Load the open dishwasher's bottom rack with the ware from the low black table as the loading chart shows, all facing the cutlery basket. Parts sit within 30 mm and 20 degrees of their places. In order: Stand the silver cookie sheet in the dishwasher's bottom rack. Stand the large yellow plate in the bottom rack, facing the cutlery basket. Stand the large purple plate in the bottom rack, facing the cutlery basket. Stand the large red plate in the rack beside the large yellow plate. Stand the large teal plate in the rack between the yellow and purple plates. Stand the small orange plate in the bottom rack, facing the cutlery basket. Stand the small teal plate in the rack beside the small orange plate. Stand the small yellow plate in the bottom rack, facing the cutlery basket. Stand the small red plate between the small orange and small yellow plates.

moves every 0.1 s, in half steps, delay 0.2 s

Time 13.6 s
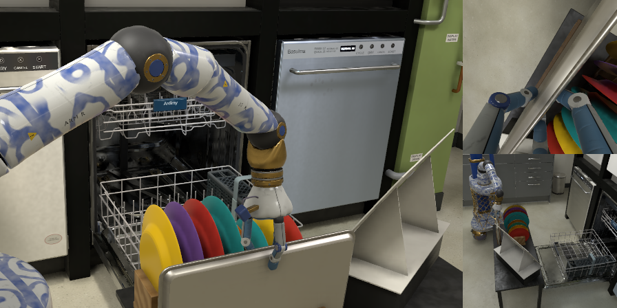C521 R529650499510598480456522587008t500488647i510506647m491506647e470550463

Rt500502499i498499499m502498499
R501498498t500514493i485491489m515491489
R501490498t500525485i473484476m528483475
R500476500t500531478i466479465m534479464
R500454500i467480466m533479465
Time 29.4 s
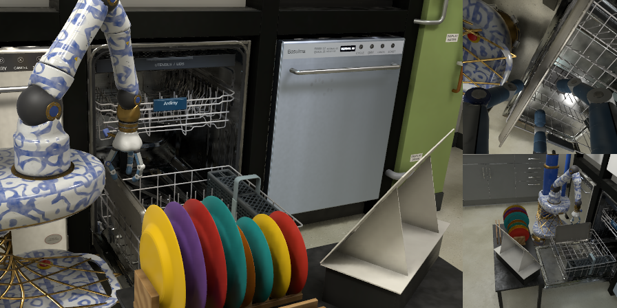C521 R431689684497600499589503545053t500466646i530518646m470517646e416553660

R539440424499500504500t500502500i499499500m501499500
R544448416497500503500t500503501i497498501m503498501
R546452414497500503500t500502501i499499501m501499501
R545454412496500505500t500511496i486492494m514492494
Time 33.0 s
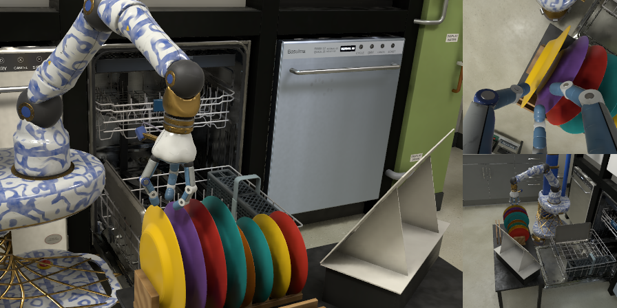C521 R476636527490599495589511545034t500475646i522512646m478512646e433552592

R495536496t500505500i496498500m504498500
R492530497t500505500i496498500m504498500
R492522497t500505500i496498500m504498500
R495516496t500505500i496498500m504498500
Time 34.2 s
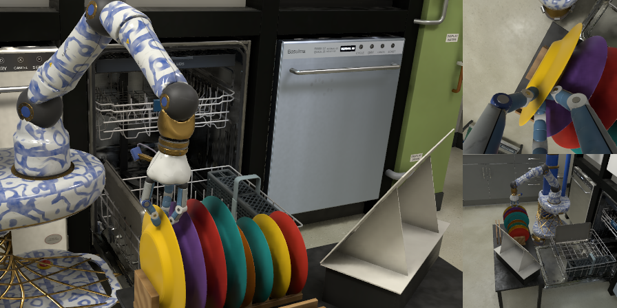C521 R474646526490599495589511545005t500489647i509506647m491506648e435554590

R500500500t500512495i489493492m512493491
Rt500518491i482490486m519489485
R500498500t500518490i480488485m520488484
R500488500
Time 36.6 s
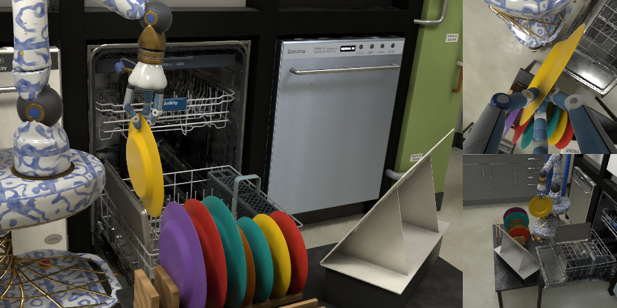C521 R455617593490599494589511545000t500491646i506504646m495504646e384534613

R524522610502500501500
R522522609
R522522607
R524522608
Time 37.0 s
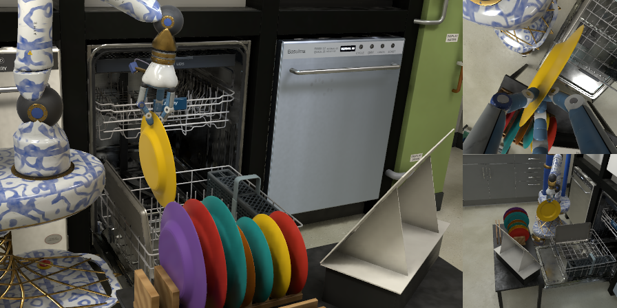C521 R460622617490599494589512545000t500491646i506504646m495504646e389534615

R524522610
R524522610
R524524610
R522524609
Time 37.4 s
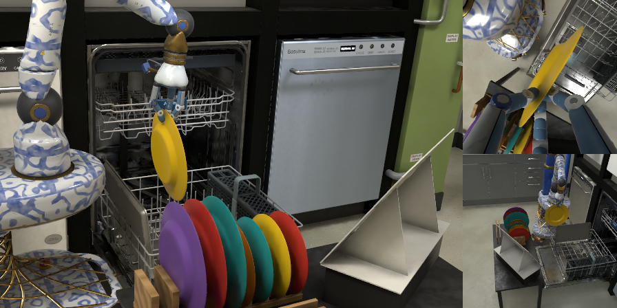C521 R465627640490599494589512545000t500491646i506504646m495504646e398535619

R517526610
R512530608
R508534606
R500538606
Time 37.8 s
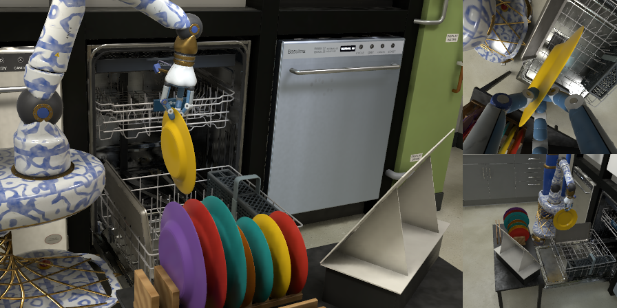C521 R470633663490599494589512545000t500491646i506504646m495504646e410538628

R492544603
R483548600
R477552598
R470556593
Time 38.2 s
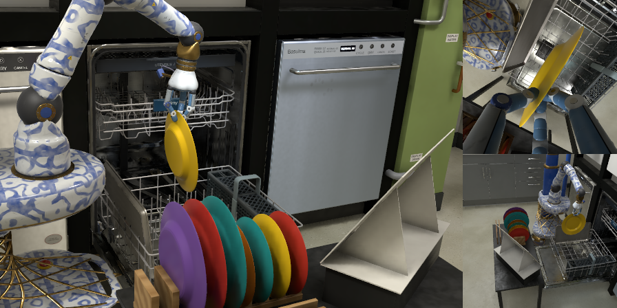C521 R470642686490599494589512545000t500491646i506504646m495504646e420544639

R463558589
R458560585
R456562584
R457562582
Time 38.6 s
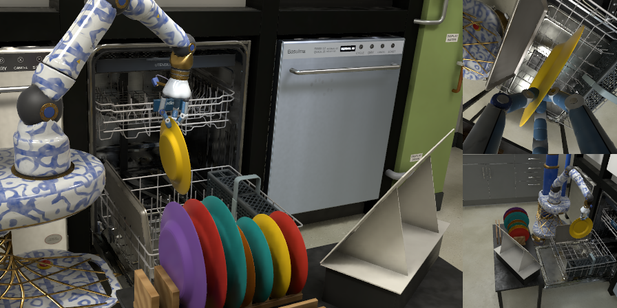C521 R463655705490599494589512545000t500491646i506504646m495504646e425552651

R458558579
R463552572
R469544559
R477530541
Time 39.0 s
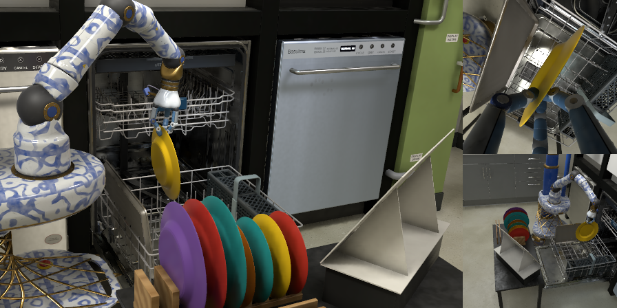C521 R454668723490599494589511545000t500491646i506504646m495504646e426562664

R487516525
R494504511500500500500
hold
hold
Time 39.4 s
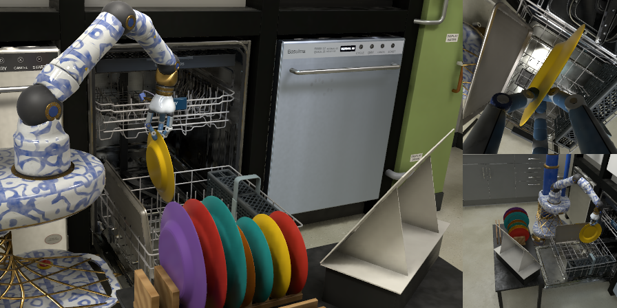C521 R450675731490599495589511545000t500491646i506504646m495504646e426569672

R500496500
hold
R499504502
R501514503
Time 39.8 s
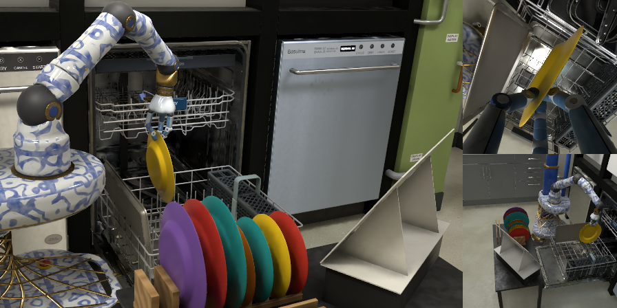C521 R450675731490599494589511545000t500491646i506504646m495504646e426569672

R503528503
R505540504
R512546508
R518544510
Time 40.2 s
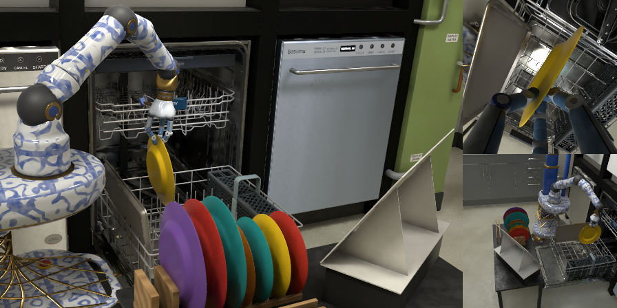C521 R450680732490599494589512545000t500491646i506504646m495504646e427572674

R520540509
R520538509
R514534507
R508530503
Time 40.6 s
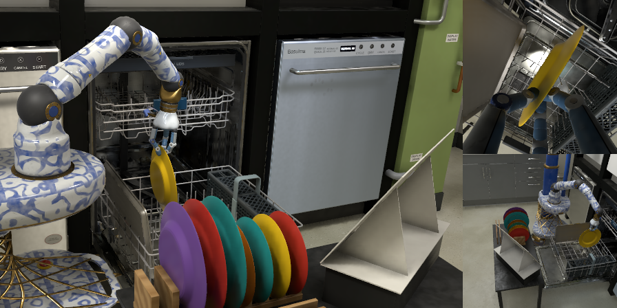C521 R454690734490599494589512545000t500491646i506504646m495504646e430580678

R504528501
R502528501
R502522501
R502518501m519488485
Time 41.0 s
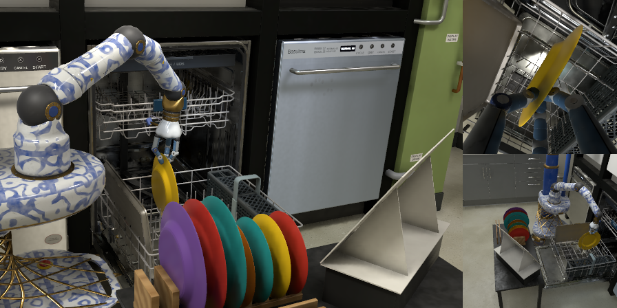C521 R456698734490599494589512545000t500491646i506504646m495504646e432587680

R500508500t500510494i488493491m511492491
Rt500496498i503501498m496501498
Rt500487500i514507500m486507500
Rt500486500i515508501m485508501
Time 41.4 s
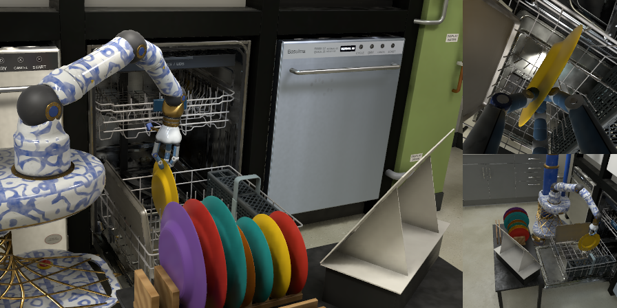C521 R456702734490599494589512545000t500490646i506504646m494504646e432590681

Rt500489501i512507502
hold
Rt500499501
Rt500501500
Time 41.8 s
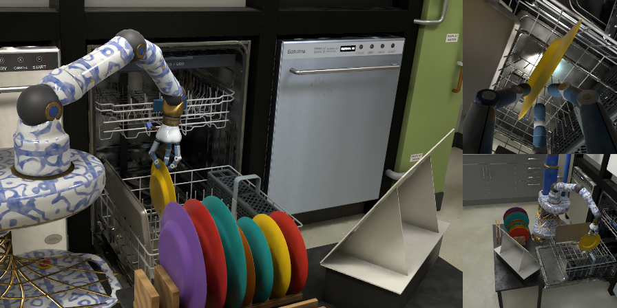C521 R456702735490599494589511545030t500476646i520511646m480511646e432590681

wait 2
R502484501
R502466501
R504438495
R506416483t500499500i501501500m499501500
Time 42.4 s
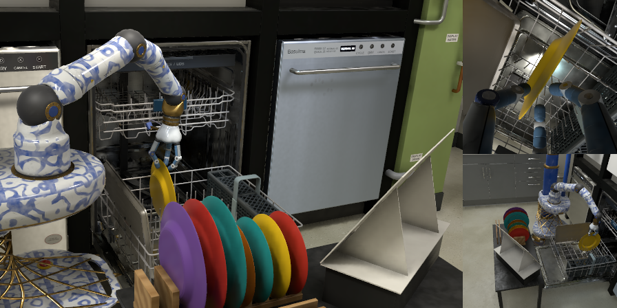C521 R456700735490599494589511545032t500476646i521512646m479512646e432589681

R507414454501500503500
R511428425501500503500
R511446407501500503500t500499500
R511460396501500503500
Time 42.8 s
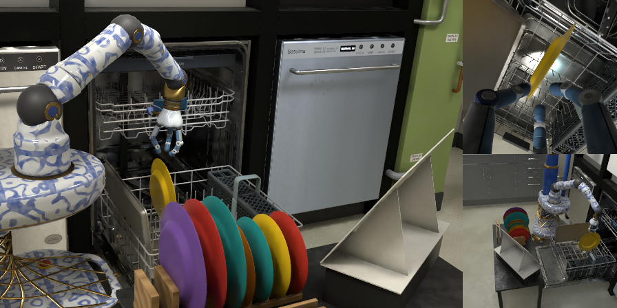C521 R457685730490599495589511545033t500475646i521512646m478513646e431576674

R512466392501500503500
R513468390501500503500
R513468390501500503500
R513468390501500503500
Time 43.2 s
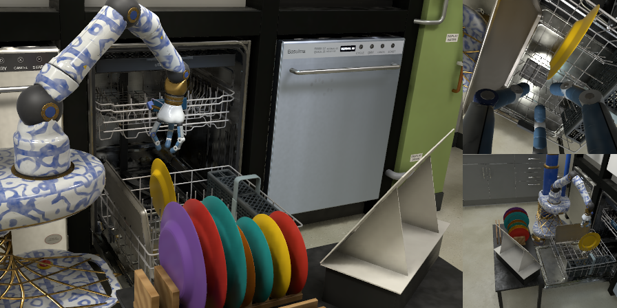C521 R459675708489599498589511545035t500475646i522513646m478513646e430560659

R511468389501500503500
R513468390501502503500
R512468392501502503500
R513468390501500503500
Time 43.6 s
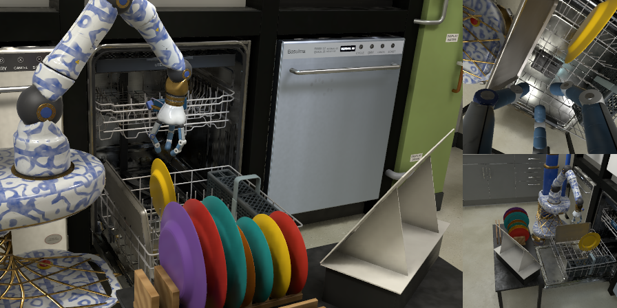C521 R462668684488599500588511545035t500474646i522513646m478513646e427550643

R513468390501500503500
R512468392501500503500
R511468394501500503500
R512468392501500503500
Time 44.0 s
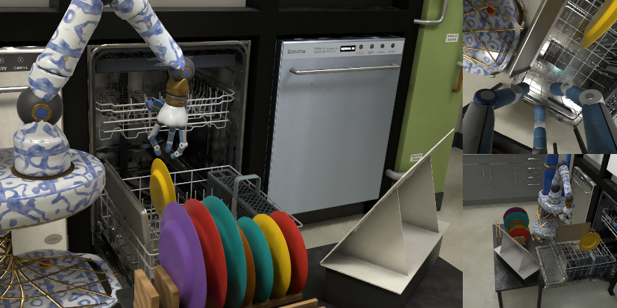C521 R464661660486599502589511545035t500474646i522513646m478513646e421543629

R512468392501500503500
R514468391501500503500
R514468393501500503500
R514468393501502503500
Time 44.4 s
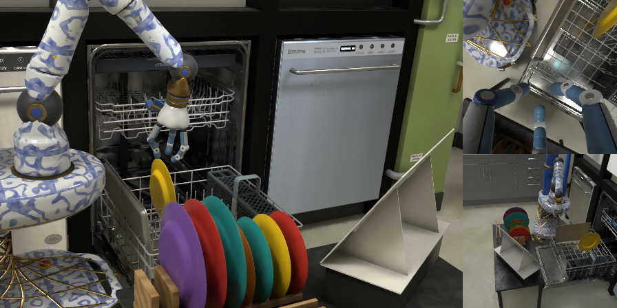C521 R466653637485599505588511545035t500474646i522513646m478513646e415539620

R512468392501502503500
R513470390502500501500
R514470393502500501500
R514468393501500503500
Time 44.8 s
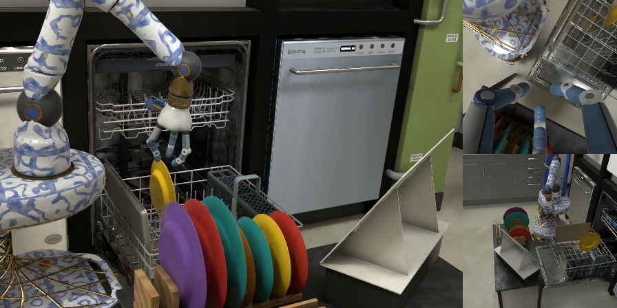C521 R469645610484598508589511545035t500474646i522513646m478513646e412538613

R512468392501500503500
R513470395501500503500
R516472393501500503500
R518474392502500501500
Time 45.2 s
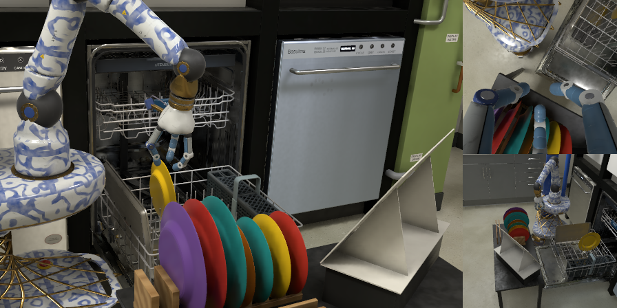C521 R471639589483598510589511545035t500474646i522513646m478513646e415539608

R521480391
R526486393500500500500
R532492395502500501500
R536498396
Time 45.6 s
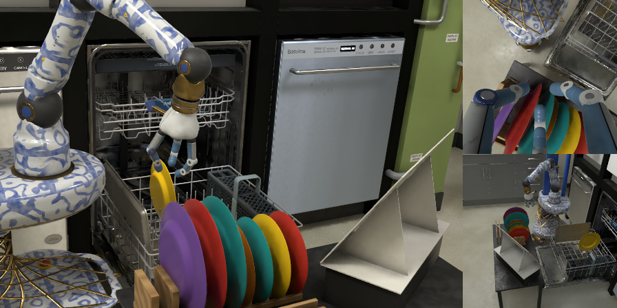C521 R474633565482598512589511545035t500474646i522513646m478513646e422544600

R539506399
R540510410
R533510435
R521506463
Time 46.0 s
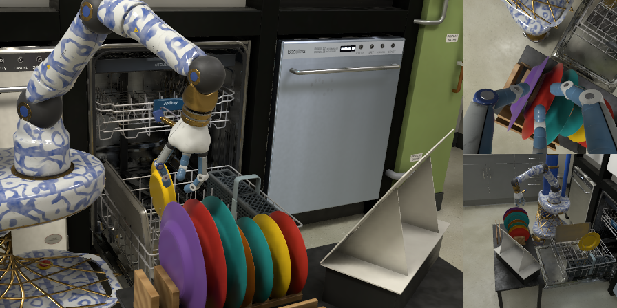C521 R482633542481597513588511545035t500474646i522513646m478513646e434555587

R512504485
R504502495
hold
hold
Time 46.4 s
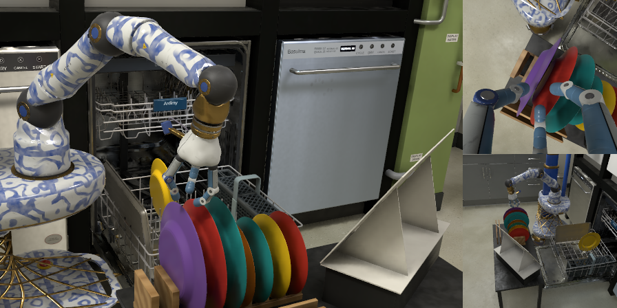C521 R486634533481597513588511545035t500474646i522513646m478513646e439563580

R498508499
R496518499t500502500i498499500m502499500
R494528498500502500500t500505500i496498500m504498500
R492534499
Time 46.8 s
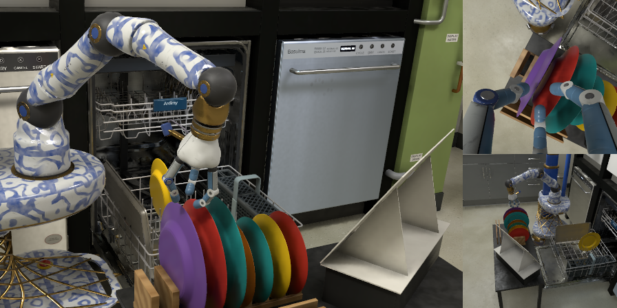C521 R486636532481597512588511545035t500474646i522513646m478513646e439563580

R492534497t500505500i496498500m504497500
R492528497t500505500i496497500m504497500
R492524497t500505500m504497500
R494518498t500505500i496497500m504498500
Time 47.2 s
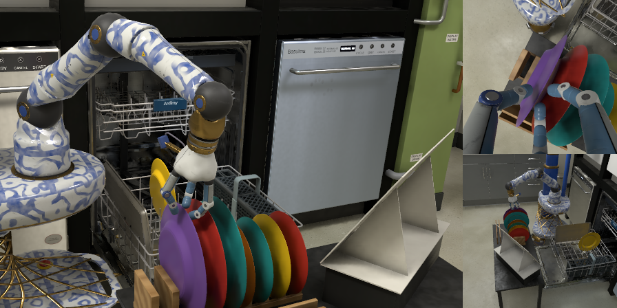C521 R485643532481597513589511545024t500480646i517511646m482510646e439564579

R499510497t500505500i496498500m504498500
Rt500505500i496498500m504498500
R500500500t500505500i496498500m504498500
Rt500505500i496497500m504497500
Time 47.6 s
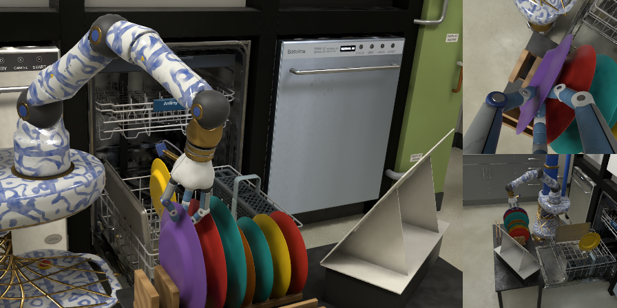C521 R484646531481597513589511545013t500487646i513508647m487508647e439564579

Rt500501500i496497500m504497500
Rt500499500i495497500m505497500
Ri495497499m505497499
Rt500502499
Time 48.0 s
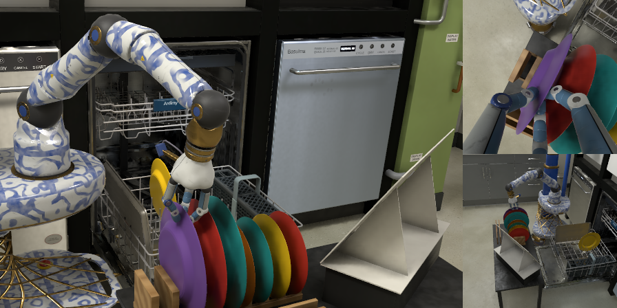C521 R484646531481597513589511545006t500489647i509506647m491506647e439564579

Rt500509496i492495494m508495494
Rt500515493i484491489m516491489
R500498500t500519489i479488484m521488484
R500488500i480488485m520488485
R499474502
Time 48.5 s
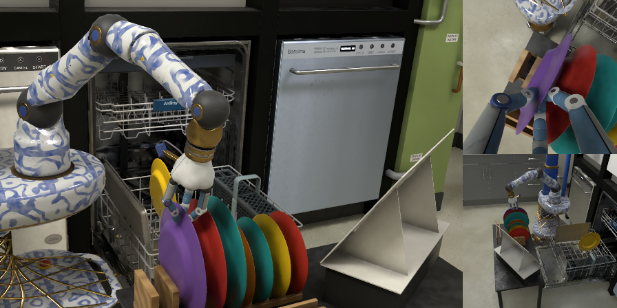C521 R484646531481597513589511545000t500490647i506504646m494504646e439564579

R499450502
R498430506
R490412518
R482408534
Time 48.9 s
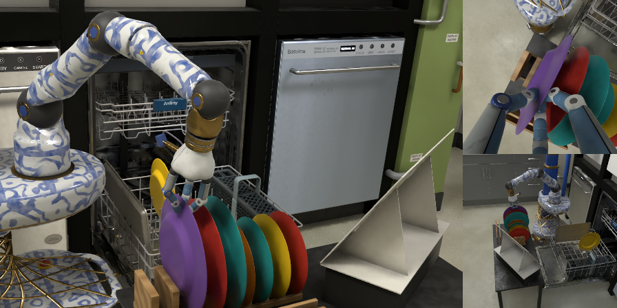C521 R484639532481597512589511544000t500491646i505504646m495504646e438563579

R470422555
R461448576
R454468590
R452484598
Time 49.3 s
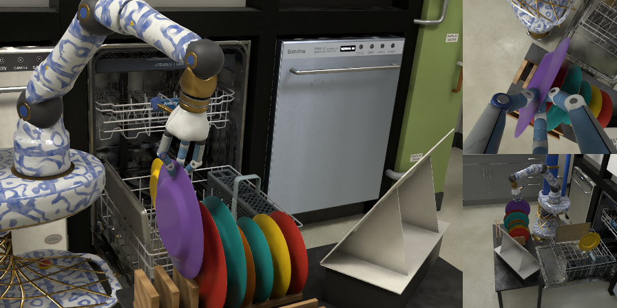C521 R479622541482598512589511544000t500491646i505504646m495504646e431554586

R449492599
R449494599501500503500
R455496599
R460498603
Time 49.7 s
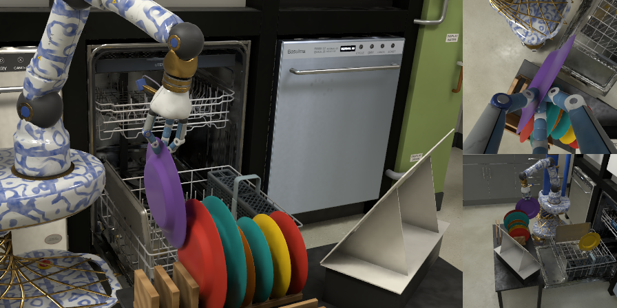C521 R468620562482598512589511544000t500491646i505504646m495504646e417541600

R468500605504500501500
R476504606
R489512606506500502500
R499516608506500502500
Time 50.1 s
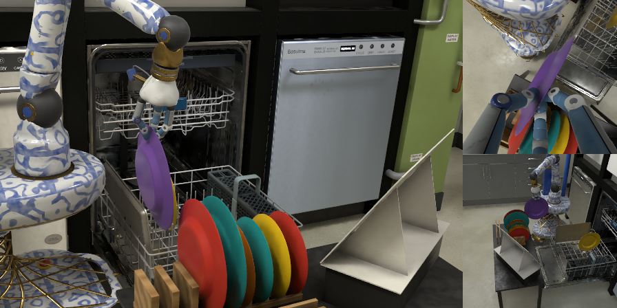C521 R460620585482597513589511544000t500491646i505504646m494504646e403536609

R510520607506500502500
R519522606506500502500
R526524604508500501500
R525526606508500501500
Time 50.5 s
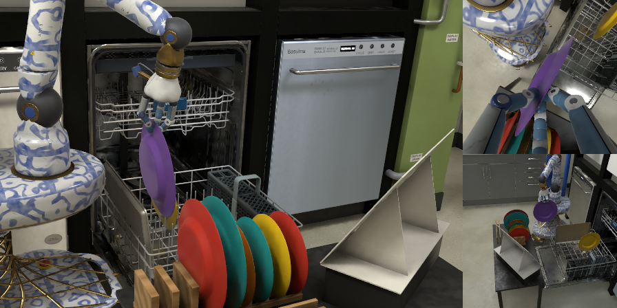C521 R461624608481597516589511545000t500491646i505504646m494504646e398535613

R526526604508502501500
R528526603508502501500
R528526603508500501500
R527526605509500499500
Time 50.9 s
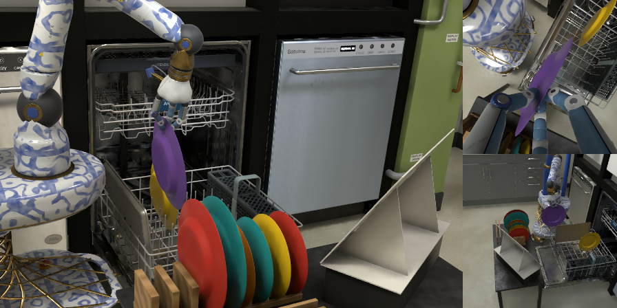C521 R467631633480596521589509545000t500491646i505504646m494504646e407536616

R526526604509502499500
R527524605
R527526605506500500500
R527526605508500501500
